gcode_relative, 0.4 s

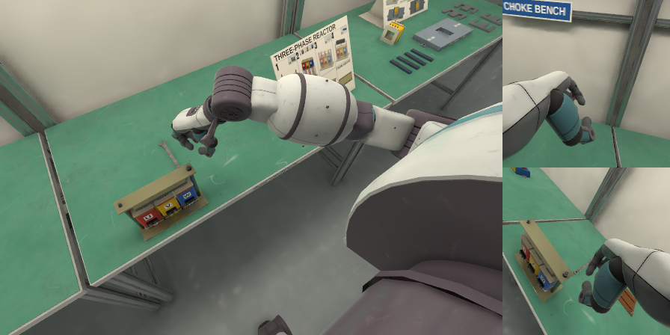R 557 -161 955, 0 1 -100, 89 45 0, 6, tips 24 39 133, 27 77 135, 9 54 92. L 758 480 1145, 52 -52 -67, -84 -43 -32, 18, tips 24 -31 134, 25 -86 135, 8 -54 93. Base. Camera 128 -41 1500, 45 -32 -83, -58 -82 0

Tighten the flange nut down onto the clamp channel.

T1 G91 G1 X-13.8 Y31.6 Z-7.3 A6.2 B3.2 C14.1 S6.0
T2 G91 G1 X0.0 Y0.0 Z0.0 A0.0 B0.0 C0.0 S18.5
